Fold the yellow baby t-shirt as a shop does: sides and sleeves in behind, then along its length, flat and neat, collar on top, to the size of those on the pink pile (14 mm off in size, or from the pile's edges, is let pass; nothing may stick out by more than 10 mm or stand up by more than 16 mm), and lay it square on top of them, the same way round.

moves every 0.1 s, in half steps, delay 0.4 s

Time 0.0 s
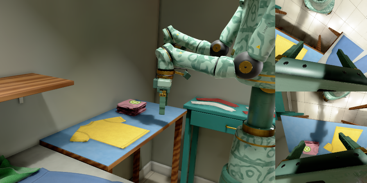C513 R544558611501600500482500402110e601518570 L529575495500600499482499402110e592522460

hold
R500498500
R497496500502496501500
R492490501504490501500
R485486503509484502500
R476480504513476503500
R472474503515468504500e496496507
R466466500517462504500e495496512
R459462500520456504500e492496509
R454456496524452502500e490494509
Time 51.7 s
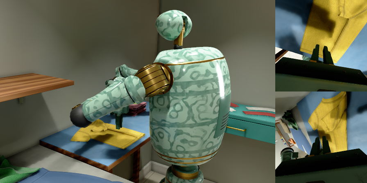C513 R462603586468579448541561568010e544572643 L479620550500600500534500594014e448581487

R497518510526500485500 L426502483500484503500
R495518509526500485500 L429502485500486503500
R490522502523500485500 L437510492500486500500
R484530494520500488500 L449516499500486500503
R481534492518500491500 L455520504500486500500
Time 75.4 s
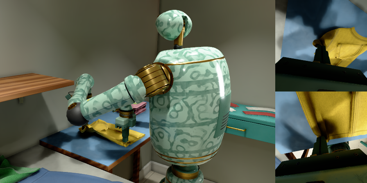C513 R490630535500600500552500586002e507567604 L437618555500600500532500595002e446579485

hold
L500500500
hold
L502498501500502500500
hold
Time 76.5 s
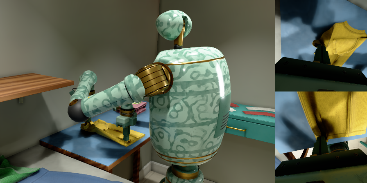C513 R491629536500600500552499586002e508566606 L440616559500600500540500592002e446577490

R508500509 L520498529500518500500
R506500508 L520500529502516501500
R506500508 L520504529502516501500
R506502508 L518508528500516500500
R505502509 L518510528500516500500
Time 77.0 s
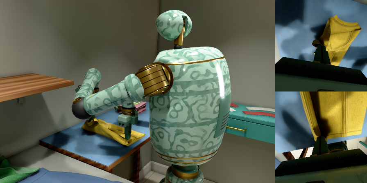C513 R493628538500600500552500586002e509566609 L444614566500600500552500586002e448577498

R505502509 L517512527500516500500
R506504508 L516512524500518500500
R508504506 L515514523502518501500
R505504507 L515518520502516501500
R503506505 L513520519501516498500
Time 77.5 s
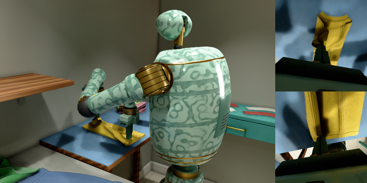C513 R494629541500600500552499586002e510566611 L449615574500600499565500576002e452578506

R505506504 L512520517500516500500
R505506504 L511522515502516501500
R503508505 L510524513502516501500e521520512
R502508504 L507524511500518500500
R503508503 L506526508500518500500
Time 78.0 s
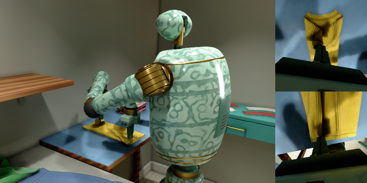C513 R496630543500600500552500586002e511567613 L453621582500600500577500564002e457581512

R502506501 L503526505500516500500
R503506500 L503524503500514500500
L502514501502510501500
R500502500
L501500498500500500500
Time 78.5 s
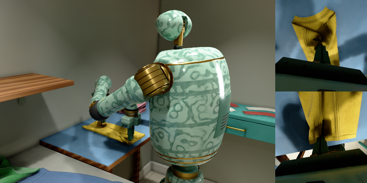C513 R496632544500600500552499586002e512568614 L455627585500600500587500550002e463585515

L501500498
hold
hold
hold
hold
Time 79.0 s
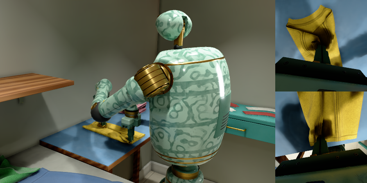C513 R496633544500600500552499586002e512569614 L456631585500600500590500544002e464586515

hold
R503494503 L503490503
R505490504 L507482504
R505488504 L509478505
R506488505 L507480504
R506492508 L509486505
R506496508 L512492507
R508498509 L512496507
R508498509 L512496507
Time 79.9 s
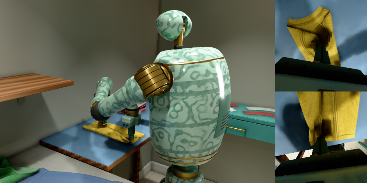C513 R497632545500600500552500586002e512568615 L457628586500600500590500544002e463585516

R508498509 L512496507
R508498509 L512498507
R505502507 L509502505
R503504503e509512505 L506508502
R502506501e507514504 L503512500
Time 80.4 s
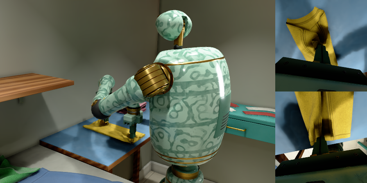C513 R499631547500600500552500586002e513566618 L459626588500600500590500544002e464584518

R502506501e505508504 L502512501
R503506503e503504503 L503510503
R503506503 L504508501
R503504500499500502500 L503506500
hold
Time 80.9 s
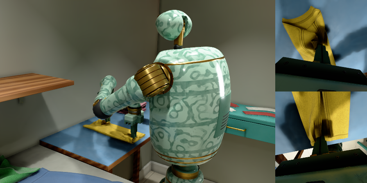C513 R500631549500600500552500586002e515568619 L461627590500600500590500544002e465584519

hold
hold
R498494496 L497488495
R497488495 L491478492500498500500
R496486492 L489474491
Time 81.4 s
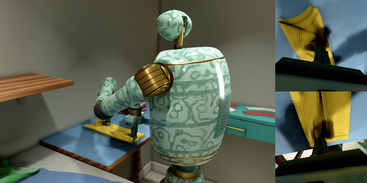C513 R500633550500600500552500586002e516569620 L462629590500600500590500544002e466585519

R496488492 L491474492500498500500
R493490489 L486478486500494500500
R490492487 L483480480498492499500
R490494484 L479480478498492499500
R492494485 L481480479500492500500
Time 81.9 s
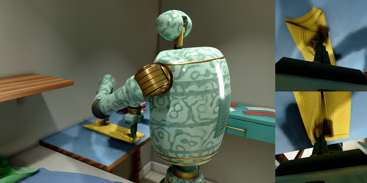C513 R500631549500600500552500586002e515568619 L460626589500600500589500545002e464584518

R493496486 L484488479500492500500
R493500486 L485496480500492500500e493506484
R493502486 L487500481500494500500
R493502489 L488502483500494500500
R498502493 L495506493500500500500
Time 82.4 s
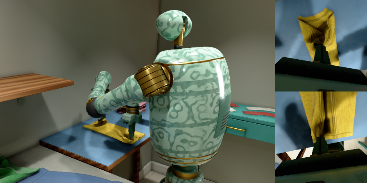C513 R497629545500600500552500586002e512566616 L455620583500600500586500552002e459581514

R501504498 L503510505500506500500
R502504504 L507514511500506500500
R502504504 L507514511500508500500
R503504503 L507514511500508500500
R503504503 L506514508500506500500
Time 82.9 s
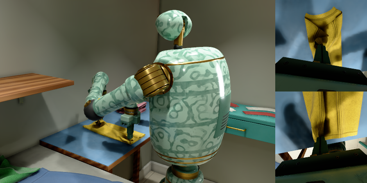C513 R495629542500600500552500586002e511566613 L452621580501600500584500554002e457582510

R503504503 L505514507502506501500
R502504501 L503514505502506501500
R502504501 L505514504500506500500
R502504501 L505514504
R502504501 L505514507500504500500
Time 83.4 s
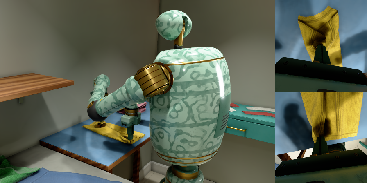C513 R496631543500600500552500586002e511568613 L454625582501600500587500549002e461584513

R502504501 L503514505500504500500
L503508503
hold
L501500498500502500500
hold
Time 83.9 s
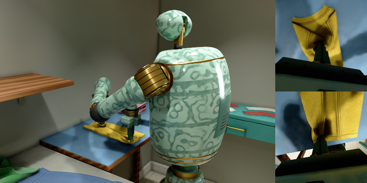C513 R496632544500600500552500586002e512568614 L455629584500600500589500545002e463586514

L500498500
L500498500
hold
hold
R503500503500500500507 L504498501500500500510
R505498504500500500514 L506498502500500500514
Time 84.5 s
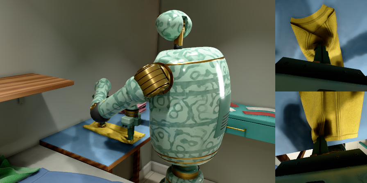C513 R496632544500600500552500586002e512569614 L455630584500600499590500544002e463586514

R505498507 L507498504
R505498507500500500512 L507498504500500500512
R506498508 L510498503
R507498511500500500512 L512498505500500500512
R507498511 L513498506
R508498509 L513498506
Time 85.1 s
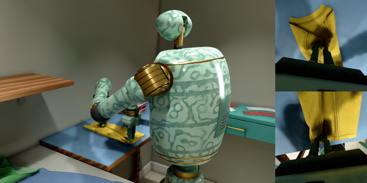C513 R497632544500600500552500586016e513568615 L456630585501600499590500544016e464586515

hold
R502500501
hold
hold
hold
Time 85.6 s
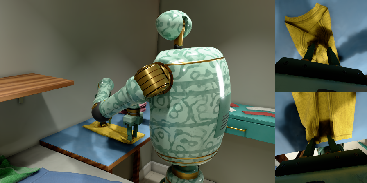C513 R499632547500600500552500586040e514568618 L459630586501600499590500544040e465586516

R500490500 L501488498
R500482500 L500478500
R503478500 L500476500
R501480498500500500503 L498476499500498500503
R494484501 L488478493500496500500
R490486500 L476480488500494500500
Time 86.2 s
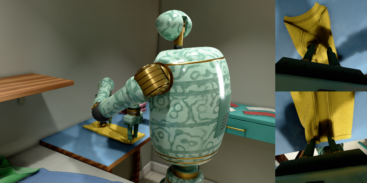C513 R499631548500600500552500586040e514567618 L459629586501600499590500544040e464586516

R487488500 L469482484500494500500
R487488500 L472484484500494500500
L483490489
hold
hold
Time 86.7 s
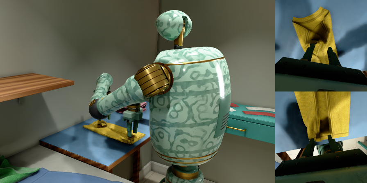C513 R498627548500600500552500586043e513563618 L457623585501600500589500546043e461583515

hold
hold
R500500497500500500497 L500500500500486500500e504504501
L498498499500472500500
R499502494502500501497 L498498496500466500500
R499502494502500501493 L498498496500466500500
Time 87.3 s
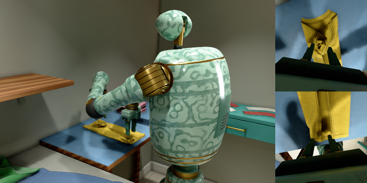C513 R496625548500600500552500586043e512562618 L452620583501600500587500549043e459582513

R499502494 L500498497500466500500
R501502496500500500496 L500498497499466502500
R501502496 L498498496499466502500
R501502496500500500496 L498498496500466500500
R499502494 L500498497500468500500
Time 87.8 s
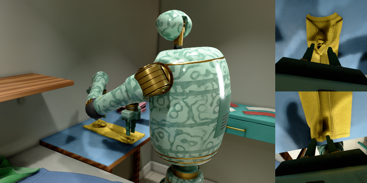C513 R496625547499600500552500586033e512562617 L452620582501600500573500568043e458581513

R499502494501500498497 L498498499500468500500
R501502496 L498498499500466500500
R501502496500500500496 L498498496500466500497e500504497
R499502494 L498498496502468501500
R499502494500500500496 L500500497500468500500
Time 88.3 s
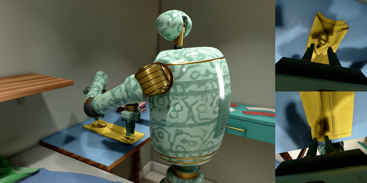C513 R495626546500600500552500586025e511563616 L451620581500600499547500588043e457580512

L500498497500466500500
R501502496 L498498496500466500500
R501502496 L500500497500468500500
R500504497 L501502498500468500500
R501504498 L501502498500466500500
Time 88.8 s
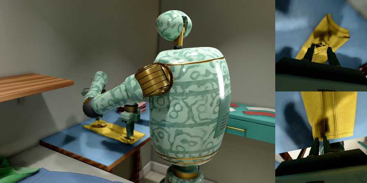C513 R495627544500600501552499586014e510564614 L451620581500600500517500599040e456580511

R501504498e504512498 L498502499500466500500
R503504497 L498500499500468500500
L500500497500468500497
R501504498 L501502498500466500497
R501504498 L501502498500466500500
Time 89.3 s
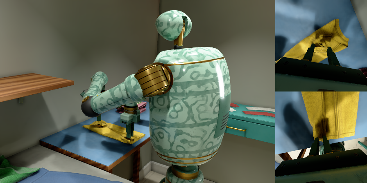C513 R495628544500600501552499586014e510564613 L450620580500600500484500599040e455579510

R501504498 L500502497500466500500
R500504497 L498502499500466500500
R500504497 L500502500500468500500
R501504498 L501502498500468500500e502502501
L500502497500466500500
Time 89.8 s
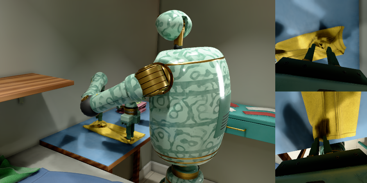C513 R495629543500600501552499586014e511566613 L450621580500600500453500588037e454578509

R501502498 L501502498500466500500
R501504498 L501502498500466500500
R501504498 L500502497500470500500
R501502498 L498500499500482500500
L500498500
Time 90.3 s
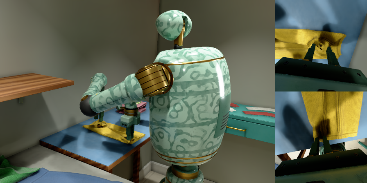C513 R495630543500600501552499586014e511567613 L450622580500600500430500571037e453577509

hold
hold
hold
hold
hold
